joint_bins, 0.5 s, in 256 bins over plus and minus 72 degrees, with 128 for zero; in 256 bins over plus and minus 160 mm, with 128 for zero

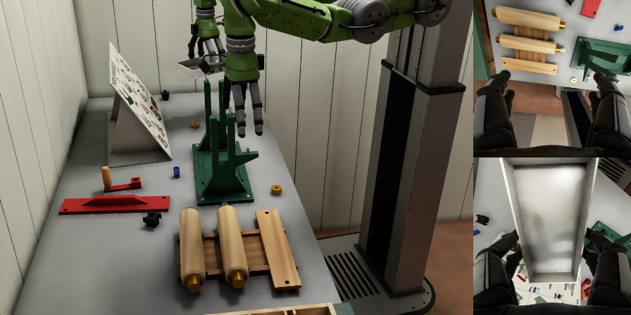R joints 19 -19 70 55 131 133 -2, 465 -329 220, 1 -1 -100, -42 91 -1, 94, tips 18 -55 148, 18 55 148, -18 55 148, -18 -55 148. L joints 12 -14 86 39 123 144 -158, 501 283 300, 0 0 -100, 0 -100 0, 126, tips 18 74 147, 18 -74 147, -18 -74 147, -18 74 147. Torso joints 834. Base. Camera 747 1269 763, -20 -85 -49, -97 24 -1

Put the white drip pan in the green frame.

103 124 156 116 109 152 100 161 128 128 128 128 128 128 128 128 128 128 128 128 128 128 128 128 128 128 128 255 128 128 128 128 128 128 128 128 128 128 128 128 128 128 128 128
